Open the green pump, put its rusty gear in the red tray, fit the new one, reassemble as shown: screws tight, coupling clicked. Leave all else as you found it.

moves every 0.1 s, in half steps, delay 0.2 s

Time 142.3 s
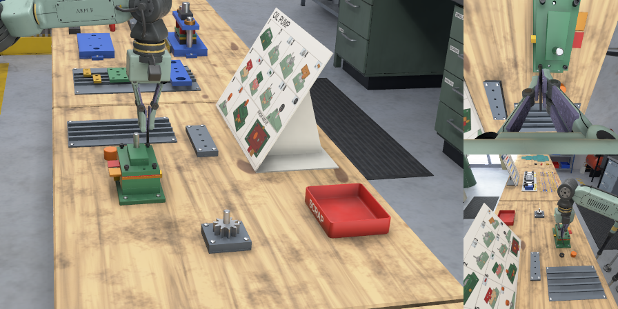C524 R461643606497600498406496465004e377601624

R509484503498570501500
R517488503500608500500e531524503
R518498502500616500500e528514498
R518502498500618500500e526514499
R516500494500620500500
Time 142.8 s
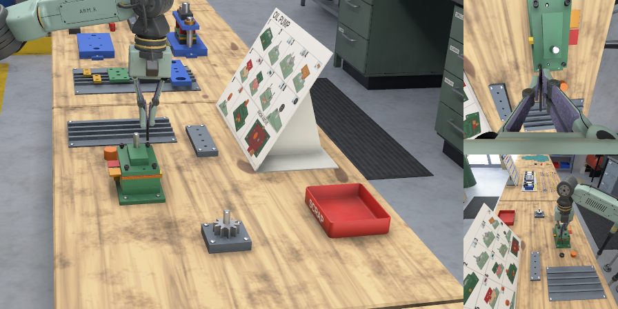C524 R462641606496600498400496494004e379604625

R515500490500618500500
R513500487500620500500e517504496
R509500484500618500500e504492495
R505498482500618500500e502500499
R503500483499616498500e496498501
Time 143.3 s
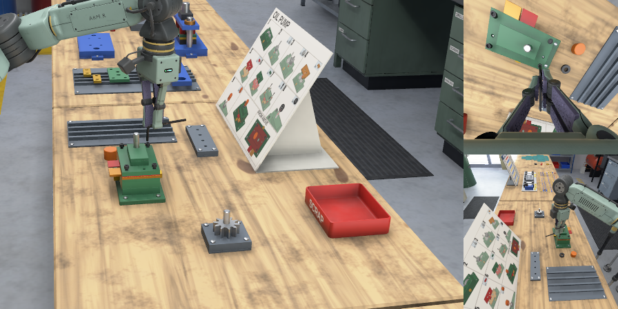C524 R467641604496600503462495592004e386608625

R499502484500616500500e495506503
R493500483500618500500e489502505
R492500484500614500500e487502506
R491500489500590500500e490508507
R492504496500562500500e496518508
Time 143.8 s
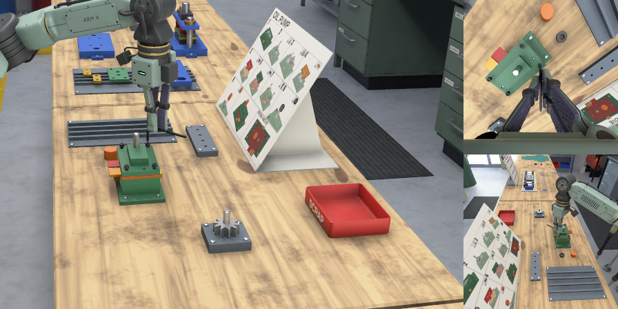C524 R466641599501600505556496582004e385609625

R496510498498532501500e496510505
R499516498498510501500e492500503
Re493494500
R500504500
hold
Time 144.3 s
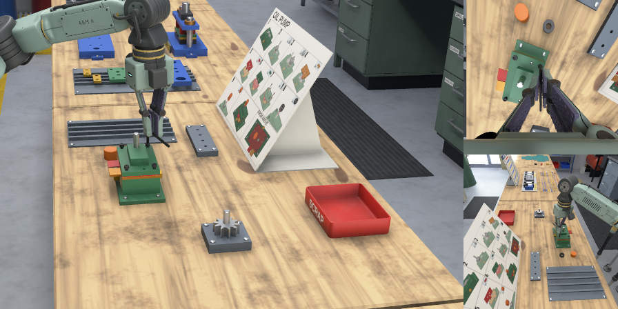C524 R465643598503600503584496554004e383610626

R500502500500500500500
R501502502500492500500
R506500506500454500500
R509498511500414500500e501472487
R509498513500396500500e499462484
R507498514500392500500e497466485
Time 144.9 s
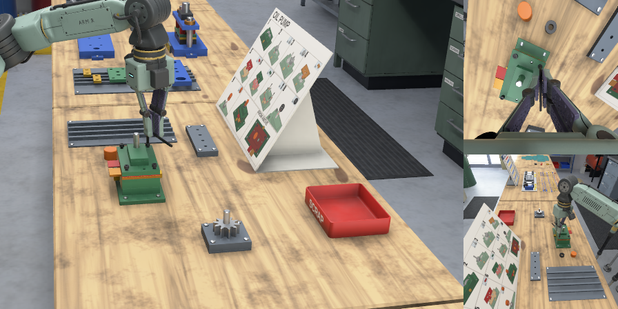C524 R465643598502600504575496566004e383609626

R504498517500394500500e496468486
R501498516503392501500e495474489
R497498517503394501500e499496498
R494498516500392500500e494494499
R490500514500394500500e491496501
